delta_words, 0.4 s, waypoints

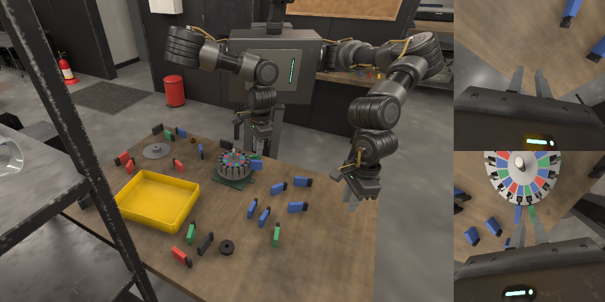R 108 531 712, 0 100 0, -30 0 96, 19. L 349 548 471, 0 100 0, -6 0 100, 25. Base. Camera 641, -1 60 80, 100 1 0

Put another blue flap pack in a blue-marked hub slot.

R right 16 up 15 near 63 ccw 4 open 6 L left 1 away 1 B500500500
